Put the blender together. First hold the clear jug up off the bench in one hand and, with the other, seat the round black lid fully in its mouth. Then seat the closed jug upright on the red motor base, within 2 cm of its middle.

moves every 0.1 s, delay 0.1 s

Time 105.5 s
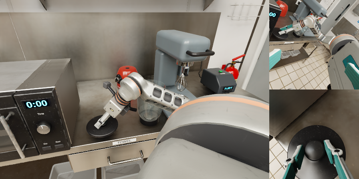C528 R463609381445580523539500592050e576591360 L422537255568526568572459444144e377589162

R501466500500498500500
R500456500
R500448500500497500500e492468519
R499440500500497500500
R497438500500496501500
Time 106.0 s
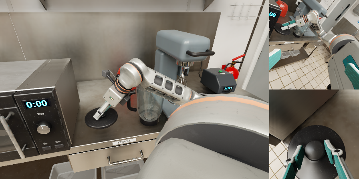C528 R463593381444580522537500593050e573580367 L422537255568526568572459444144e377589162

R496443499500497501500
R495451499500497501500e496453513
R495457499500497500500e499454510
R494460499e494465509
R493462499500497501500e484481509
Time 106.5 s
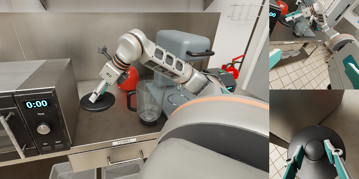C528 R461572381444580520532500595050e570561373 L422537255568526568572459444144e378590162

R492463499
R491464499500497501500
R488459498500497500500
R485453496500496500500
R479448494500495500500
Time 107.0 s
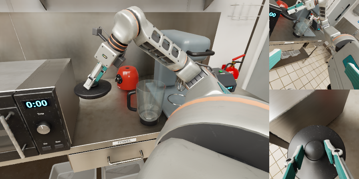C528 R458556381442580517529500596050e558557378 L422537255568526569572459444144e377589162

R473445493501495501500
R467445492501494501500
R461447491501494501500
R454453489500493501500e446464500
R447461488500493501500e447467496 Le501499498
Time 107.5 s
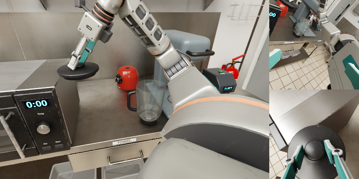C528 R445535378441580512521500598050e535545381 L422537255568526569572459444144e377589162

R442473487501492501500
R439486486501492501500
R438499486501492501500
R439512486500492502500
R445523487500493502500
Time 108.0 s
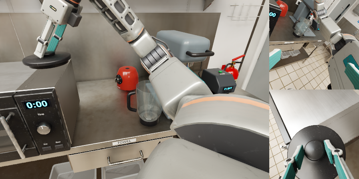C528 R421527373441580506509500600050e514538377 L422537255568526568572459444144e378590162

R453530488500495502500
R464533491500496501500
R474531493
R483526496e489521497
R490519497e493517498
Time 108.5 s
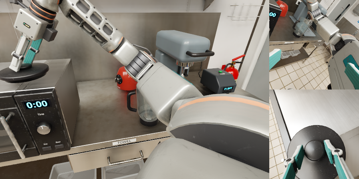C528 R405539369439580502503500600050e505546375 L422537255568526568572459444144e378590162

R494513498500500500527e497513499
R498507499e500506500
hold
R500501500
hold
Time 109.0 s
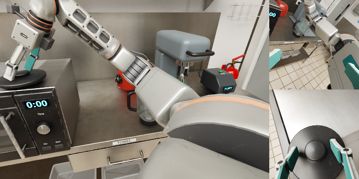C528 R403543368439579502503500600077e504548375 L422537255568526568572459444144e377589162

hold
hold
R504491503501500502500 L499499502499500498489
R508483506501499505509 L498499506497501496475
R520473511502499510500 L496496515493502492500
R532469514503500514521 L494494524490502488465
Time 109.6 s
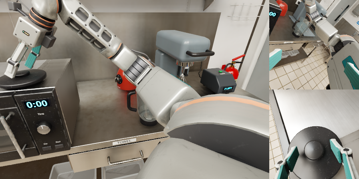C528 R405539369436577502502499600086e507548376 L421537256570526567570455445122e377589164

R549471518504501517500 L492491535487502486500
R562478519505503519510 L491489543486501487492
R571488518505504519500e578537509 L492488548487501489500
R573497516505504517507e588536503 L493488549488499492493
R565504512504503513500e586526497 L495491543490498495500
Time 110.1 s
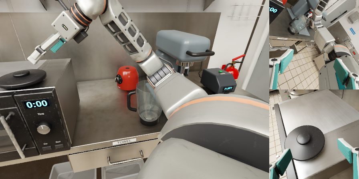C528 R429530377418557510507493600117e534559380 L418532273576525560559434453091e375581180

R553506509503503510500e577516492 L496493536493498498500
R544507506502502507500e564514489 L496494530495498499500
R540508505502502506507e546521487 L496495528496498500493
R540510505502502505500e530535485 L497496528496497501500
R540511506502503506500e515547483 L497496529496497502500
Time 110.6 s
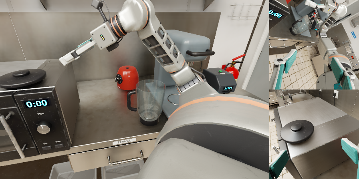C528 R449533379412546515512490599123e559569376 L417529287575529560558429461084e374573191

R541512507501503506507e510550481 L497496529496497502500
R547516508501504506500e512554476 L497496533496497503500
R556520510501504506500e513559470 L496496539496495504500
R565524511501505507507 L496496545496494507500
R571528511501505507500 L496496549496493509500
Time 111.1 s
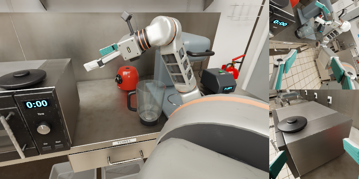C528 R469539382409536520517490598138e564593365 L415528301570536561564430468084e375563200

R572531511501506507506 L495497552497493511500
R573533511500506506500 L494499553498492512500
R572534511500505506500 L492500553499491514500
R571535511499505506500e512541447 L491501553500489517500
R570537511498505506500e511535448 L489502553501488519500
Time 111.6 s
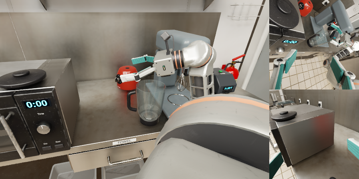C528 R499552387407526527526490596144e570615343 L413528323556549566578441478084e380547213

R570538511498505506500e511529449 L488503554502488522500
R569539512497505505500e513523452 L486504554504487525500
R568540512497505505500e514517455 L484504555505486528500
R564539512496504504500e514512460 L482504552506485529500
R556536511496504504500 L482503547507485529500
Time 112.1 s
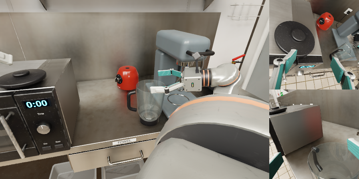C528 R527567391408519533533496594144e575624324 L407529345524560576596472491084e389535224

R545530510 L484502538507487526500e516492516
R532522507497502501500 L487502528506490521500e512497512
R520514504 L491501518504493514500e508497508
R510507502 Le504499503
R504503501499500499500 L497499504
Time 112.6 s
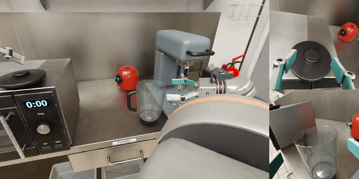C528 R540576394408518535536500593144e579625317 L402530356498558582600499503085e394532229

hold
hold
R500500500 L500500500
R500501500 L501500500501500500497
R499507501 L500502501
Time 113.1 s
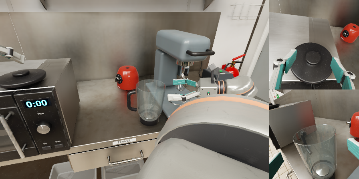C528 R541576394408519535535500593144e580624317 L402530356497557582600500504084e394532229

R497514502 L500504503500500500496
R493523504 L499507506
R488530506500501500500 L500510509500501500496
R479535509 L500515514
R471536513e475514490 L500519517500501500497
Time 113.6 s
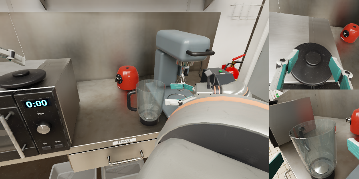C528 R537585396408519535536500593144e576628313 L402533359498557582600500503077e395533231

R463529516e472512498 L500521518
R459519517e472509505 L500520516
R461510515e476506508 L500519513
R467505513e481504509 L499515510501500501497
R476502509e486503507 L500510506
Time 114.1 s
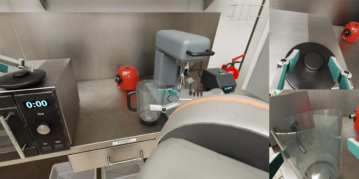C528 R522593402408519535536500593144e566632314 L402541365498557582600500503071e398538235

R485501506 L500506503
R491500503 L500504501500500500500
R495500501500501500461 L499502501500500500460
R497499501 L500502501500500500460
L500501501500500500468
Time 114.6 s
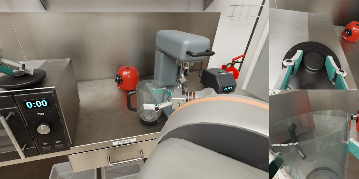C528 R517593404409519536537500593132e563633315 L402543366498557582600501502051e399539235

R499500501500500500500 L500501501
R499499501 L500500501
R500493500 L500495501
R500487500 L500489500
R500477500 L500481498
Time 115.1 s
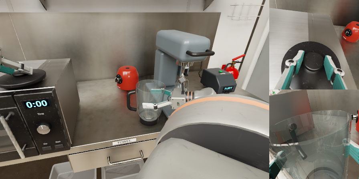C528 R517592404409520536537500593132e564632316 L402542367498557582600500502051e399538235

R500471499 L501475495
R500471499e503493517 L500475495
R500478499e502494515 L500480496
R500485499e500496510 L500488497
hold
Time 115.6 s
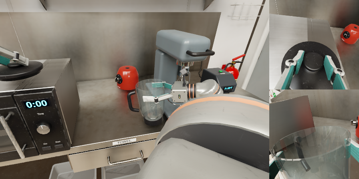C528 R517583404409520536537500593136e565629322 L402533365498557582600501502051e400532235

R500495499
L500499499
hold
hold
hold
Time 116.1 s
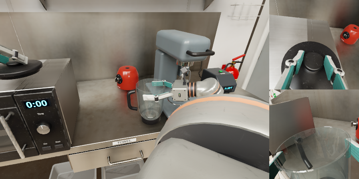C528 R517582404409519536537500593136e565629322 L402533365498557582600501503051e400532235

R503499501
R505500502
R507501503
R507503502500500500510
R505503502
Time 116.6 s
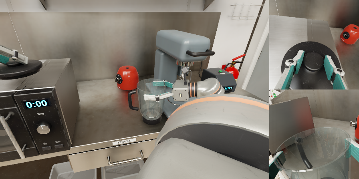C528 R519583405409519536537500593138e566629322 L402533365498557582600501502051e400532235

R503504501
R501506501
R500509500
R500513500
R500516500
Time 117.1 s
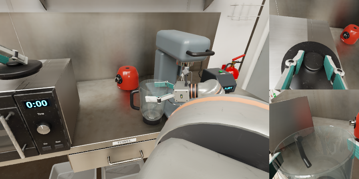C528 R520585405409519536537500593144e566630321 L402533365498557582600501503051e400532235

R500517500
R500517500e496505491
R500516500e496504492
R500513500e496503494
R500508500
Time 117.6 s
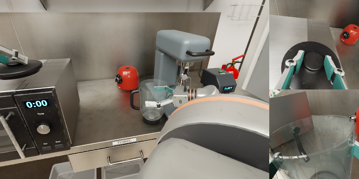C528 R520592405409519536537500593144e565631317 L402533365498557582600501503051e400532235

hold
hold
hold
R502501500500500499500
R504501500500500499461
R505501500
